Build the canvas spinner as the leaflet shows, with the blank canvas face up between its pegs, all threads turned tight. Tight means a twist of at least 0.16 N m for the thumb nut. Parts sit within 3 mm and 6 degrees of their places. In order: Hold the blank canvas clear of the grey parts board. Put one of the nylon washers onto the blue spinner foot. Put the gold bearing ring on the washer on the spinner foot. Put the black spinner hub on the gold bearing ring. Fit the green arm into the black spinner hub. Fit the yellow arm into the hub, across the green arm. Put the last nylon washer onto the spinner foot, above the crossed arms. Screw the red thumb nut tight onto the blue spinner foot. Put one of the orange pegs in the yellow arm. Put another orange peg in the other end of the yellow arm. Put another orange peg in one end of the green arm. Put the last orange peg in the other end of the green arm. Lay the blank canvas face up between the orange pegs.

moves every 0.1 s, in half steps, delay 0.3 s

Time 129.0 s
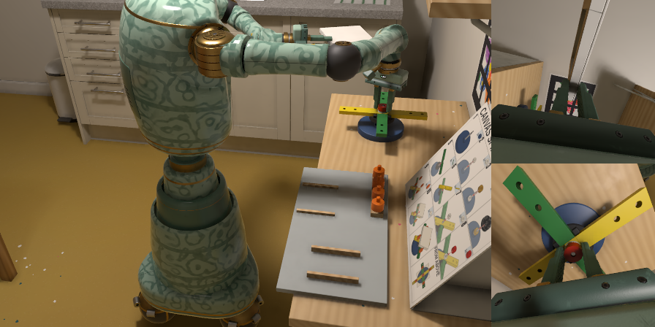C536 R593703597500600499421500561029e550636541 L564677670600502494502400503015e475668737

R504500499500616500500
R504500499501614498500
R504500499501614498500
R503500499500608500500
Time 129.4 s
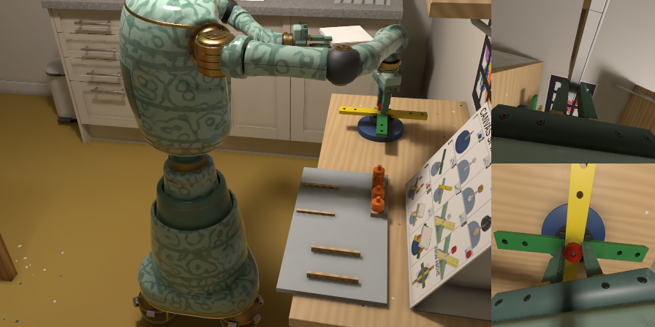C536 R593703597499600499500501600029e550639541 L564677670600502494502400503015e475668737

R503500497500570500500
hold
hold
hold
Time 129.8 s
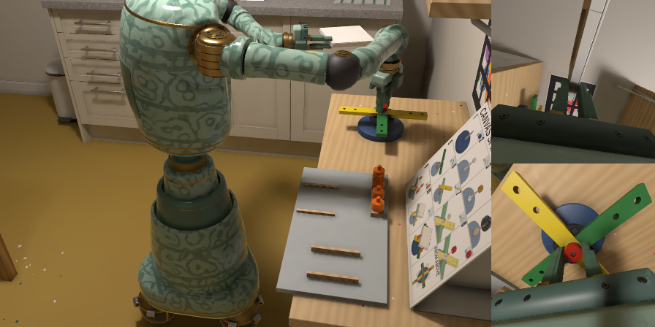C536 R593703598500600500572500569029e550642541 L564677670600502494502400503015e475668737

R503500497500546500500
R503500497500592500500
R503500497500612500500e497524501
R501500496499606502500
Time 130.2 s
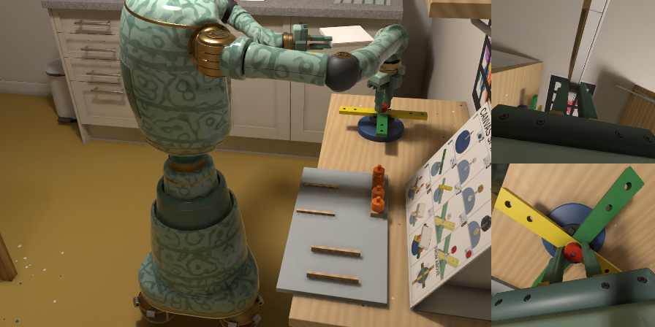C536 R593703598500600500580500560029e549642541 L564677670600502494502400503015e475668737

R501500496499570502500
hold
hold
hold
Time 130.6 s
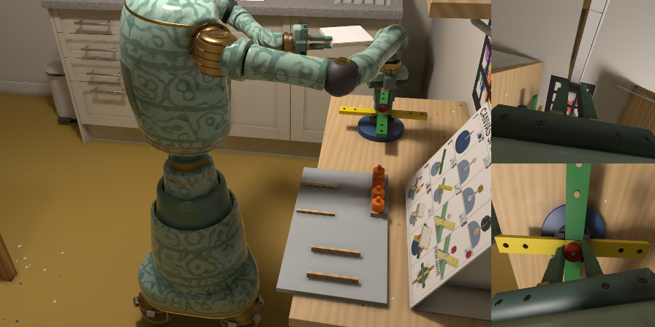C536 R594703598500600500600500496029e549646541 L564677670600502494502400503015e475668737

R501500498498524499500
R501500498498542499500
R500500500500534500500
hold
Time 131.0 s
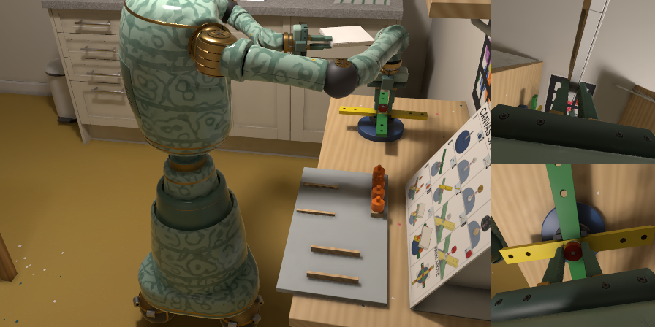C536 R594703597500600500599500483028e549647541 L564677670600502494502400503015e475668737

hold
hold
R501500503500524500500
R501500503500544500500
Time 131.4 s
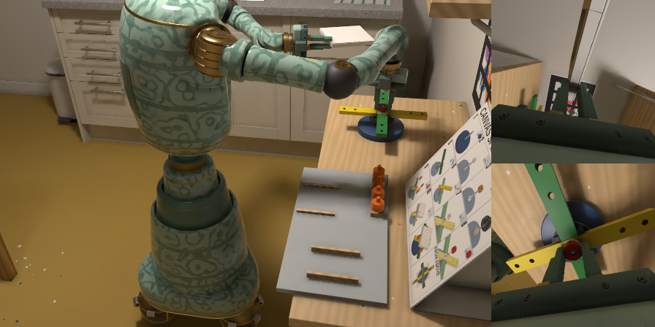C536 R594703597500600500593500463027e549648541 L564677670600502494502400503015e475668737

R502500501500536500500
hold
hold
hold
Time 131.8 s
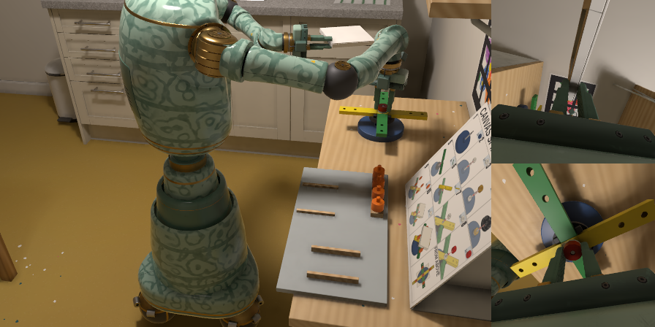C536 R594703597500600500587500450027e549649541 L564677670600502494502400503015e475668737

R502500501500502500515
hold
hold
hold
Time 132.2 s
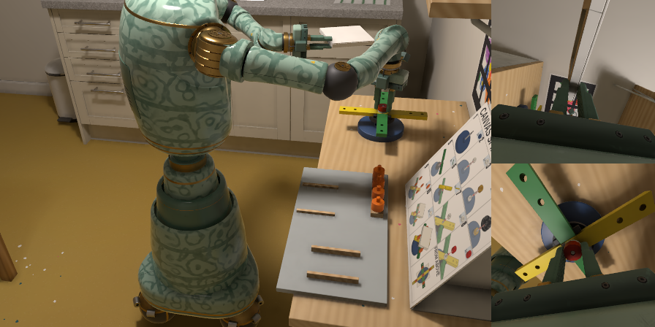C536 R594703597500600500584500445027e549649541 L564677670600502494502400503015e475668737

hold
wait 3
R497498501
hold
hold
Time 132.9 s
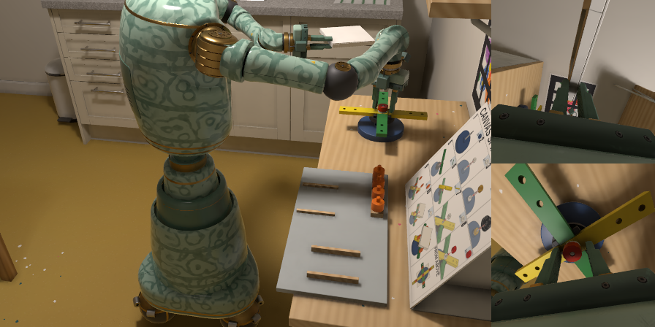C536 R594703597500600500583500444042e549649541 L564677670600502494502400503015e475668737

R498498499
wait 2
R493476477
R487456450500502500500
R480460418501504498500
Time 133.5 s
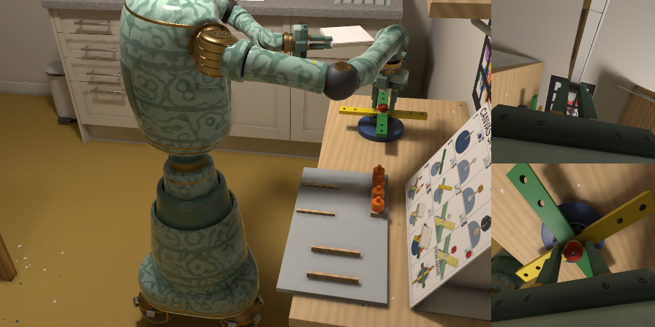C536 R594703597500600500583500445042e549649541 L564677670600502494502400503015e475668737

R473482399500504500500
R470496390500504500500
R471500386500504500500
R469500385499504502500
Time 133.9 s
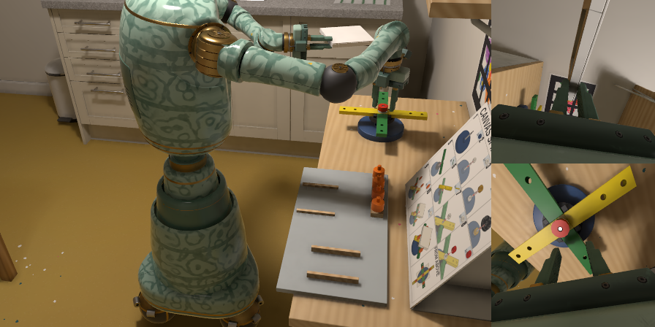C536 R591697586501600500582499443042e546646532 L564677670600502494502400503015e475668737

R470500388499504502500
R470500388500504500500
R470500388500504500500
R472504390499506502500
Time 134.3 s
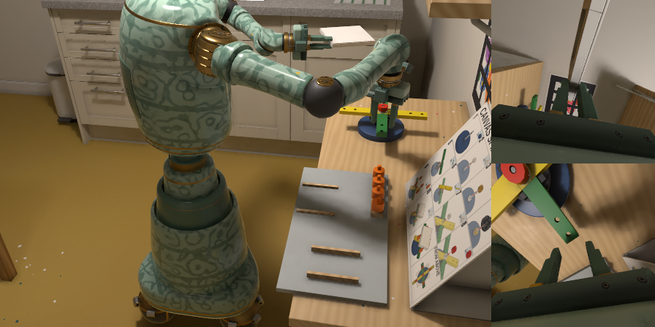C536 R585697562500600500581500441042e535644513 L564677670600502494502400503015e475668737

R474512397499506502500
R480528423
R487538450
R493528477
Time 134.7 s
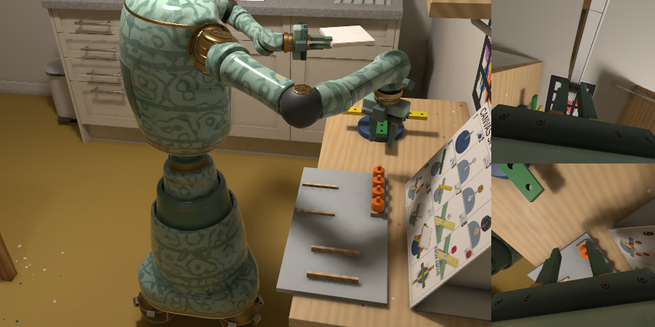C536 R579697539500600500579500438042e521642499 L564677670600502494502400503015e475668737

R496510492
hold
hold
R501516498
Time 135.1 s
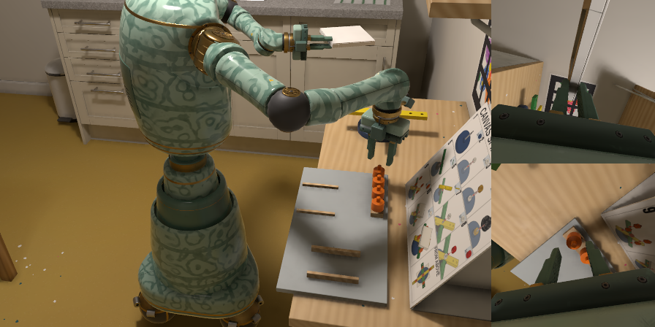C536 R577703530500600500578500438042e515641495 L564677670600502494502400503015e475668737

R501532498
R501542498
R500540500
R498534499
R498528499
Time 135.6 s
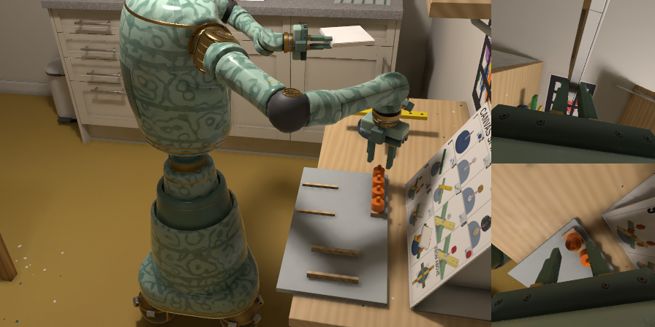C536 R576705530499600500578500437042e515642495 L564677670600502494502400503015e475668737

R498516499
hold
hold
R500498500500500500476
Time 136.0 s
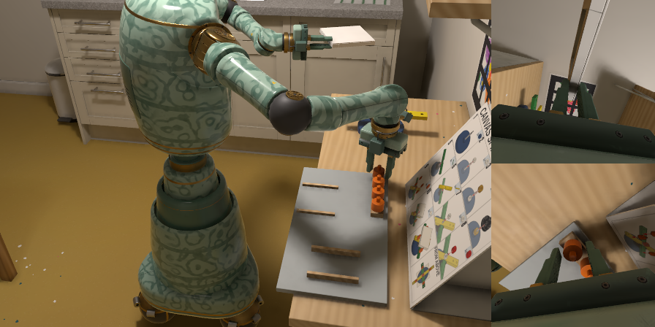C536 R577714530499600500578500438042e515644495 L564677670600502494502400503015e475668737

R500498500
hold
hold
hold
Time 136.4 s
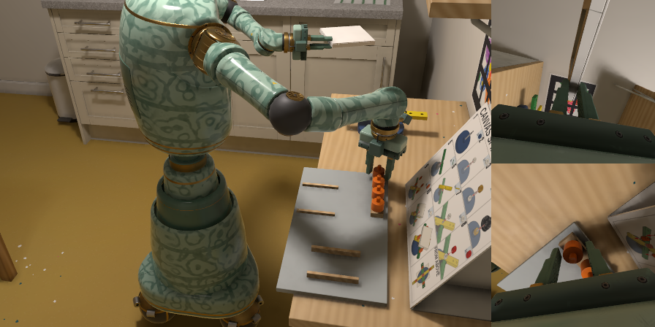C536 R576715530499600500578500438041e515644495 L564677670600502494502400503015e475668737

hold
R498474499
R499448502
R505424512
R515418526
R530432551
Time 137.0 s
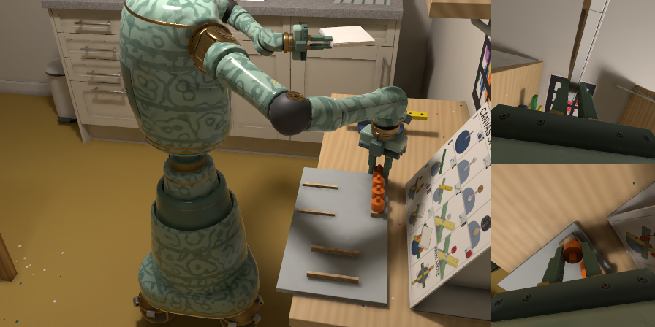C536 R577713530500600500578500438029e515643495 L564678670600502494502400503015e475668737

R542458572
R552480588
R553492592e572506565
R553498592
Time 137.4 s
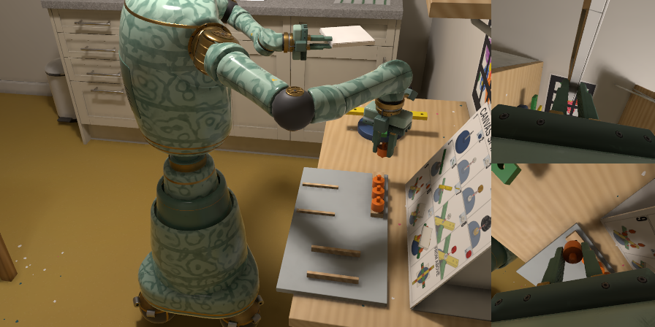C536 R580698535500600500578500437029e519642497 L564677670600502494502400503015e475668737

R553498590
R555498593
R553500592
R555500593
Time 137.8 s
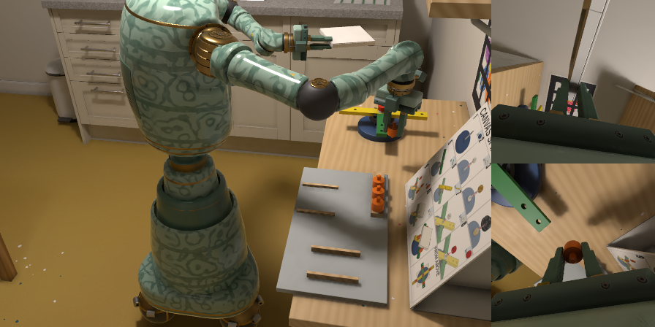C536 R591696553499600500578501437029e533643511 L564678670600502494503400503015e475668737

R553498592
R551498590
R551500585
R544500573
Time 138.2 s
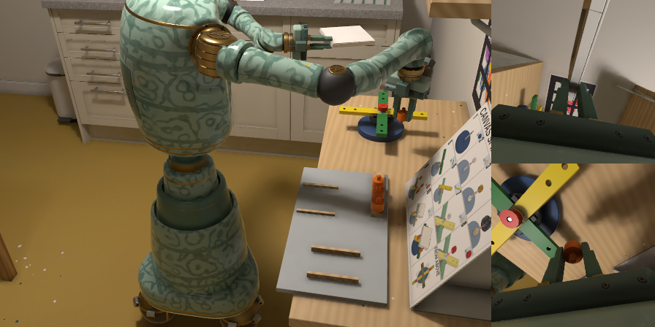C536 R602696572499600500578501437029e545644529 L564677670600502494502400503015e475668737

R534500557
R519500531
hold
R501500498501500498500
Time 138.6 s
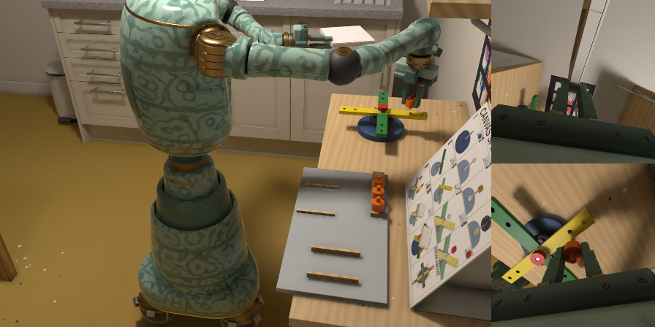C536 R611696588499600500578501437029e552642552 L564677670600502494502400503015e475668737

hold
hold
R494512492
R490526486498500499500
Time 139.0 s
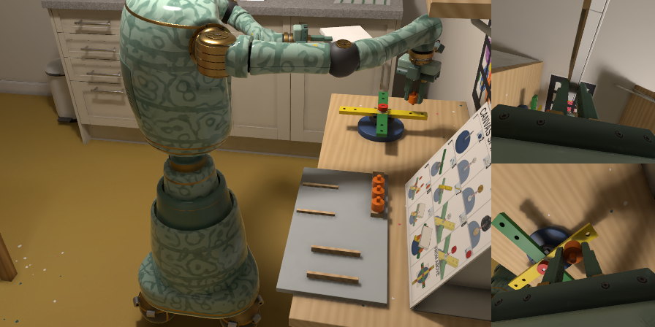C536 R615696594500600500578500437029e552642558 L564677670600502494502400503015e475668737

R492528487
R497520495
R500512500
R497510501
